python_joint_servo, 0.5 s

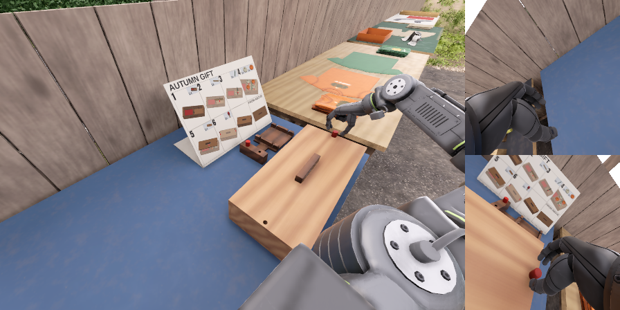R joints 101 116 -93 83 107 -63 -37, 294 -673 124, 5 0 -100, 100 -2 5, 34, tips 13 16 104, 20 63 105, 6 62 105, -8 33 55, -18 32 50. L joints 93 127 -72 139 82 -75 38, 281 457 193, 0 0 -100, -92 -40 0, 44, tips 13 -11 105, 17 -67 105, 3 -68 105, -11 -68 102, -24 -70 92. Torso joints 628. Base. Head -40 43. Camera 113 -54 504, 56 -47 -68, -64 -76 0
right.servo_j([1.771, 2.029, -1.624, 1.446, 1.865, -1.102, -0.643])
right.gripper.move(0.034)
right.move_thumb(0.013, 0.016, 0.104)
right.move_index(0.020, 0.063, 0.105)
right.move_middle(0.006, 0.062, 0.105)
right.move_ring(-0.008, 0.033, 0.055)
right.move_little(-0.018, 0.032, 0.050)
left.servo_j([1.619, 2.211, -1.255, 2.434, 1.434, -1.304, 0.660])
left.gripper.move(0.044)
left.move_thumb(0.013, -0.011, 0.105)
left.move_index(0.017, -0.067, 0.105)
left.move_middle(0.003, -0.068, 0.105)
left.move_ring(-0.011, -0.068, 0.102)
left.move_little(-0.024, -0.070, 0.092)
torso.move(0.628)
base.move(0.000, 0.000, 0.000)
head.move(-0.701, 0.749)

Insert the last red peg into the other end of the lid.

right.servo_j([1.717, 1.971, -1.548, 1.613, 1.782, -1.079, -0.411])
right.move_little(-0.017, 0.033, 0.049)
left.gripper.move(0.045)
